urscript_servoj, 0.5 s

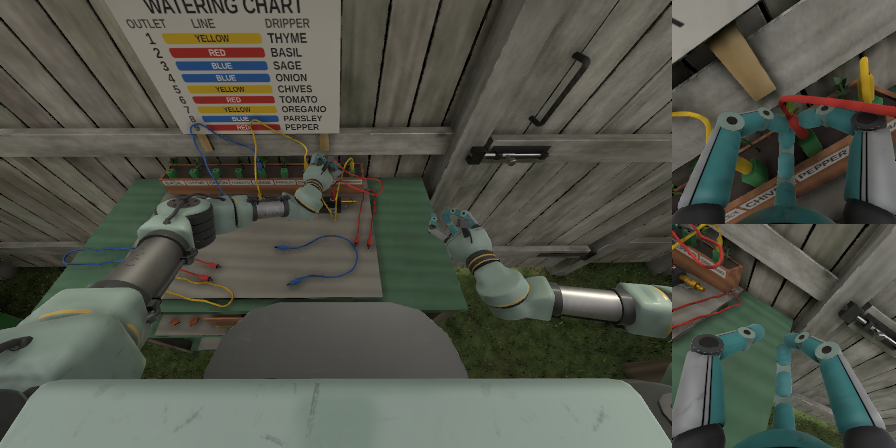R joints 51 72 -99 134 -18 -75 -141, 478 -301 162, 97 10 -22, 10 -100 -1, 17, tips 0 -34 147, 8 4 147, -6 3 146. L joints 66 17 -98 73 -10 -58 -143, 744 35 136, 97 -20 -15, -19 -98 3, 8, tips 0 25 131, 6 2 131, -4 1 131. Torso joints 425. Base. Head 0 53. Camera 97 -2 633, 60 0 -80, 0 -100 0
servoj([0.8955, 1.2493, -1.7251, 2.3394, -0.3175, -1.3097, -2.4526]) # right
rq_move(224) # right
set_thumb([0.000, -0.034, 0.147]) # right
set_index([0.008, 0.004, 0.147]) # right
set_middle([-0.006, 0.003, 0.146]) # right
servoj([1.1472, 0.2940, -1.7102, 1.2717, -0.1750, -1.0053, -2.4948]) # left
rq_move(241) # left
set_thumb([0.000, 0.025, 0.131]) # left
set_index([0.006, 0.002, 0.131]) # left
set_middle([-0.004, 0.001, 0.131]) # left
set_torso([0.425])
set_base([0.000, 0.000, 0.0000])
set_head([-0.0016, 0.9207])

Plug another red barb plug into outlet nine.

servoj([0.8985, 1.2466, -1.7243, 2.3369, -0.3128, -1.3078, -2.4554]) # right
rq_move(226) # right
set_thumb([0.000, -0.034, 0.146]) # right
set_index([0.007, 0.004, 0.147]) # right
set_middle([-0.005, 0.003, 0.145]) # right
servoj([1.1326, 0.2831, -1.7181, 1.2349, -0.2014, -0.9852, -2.4780]) # left
rq_move(219) # left
set_thumb([0.000, 0.012, 0.124]) # left
set_index([-0.019, 0.010, 0.107]) # left
set_middle([0.019, 0.011, 0.107]) # left
set_base([0.000, 0.000, -0.0002])
set_head([-0.0004, 0.9202])
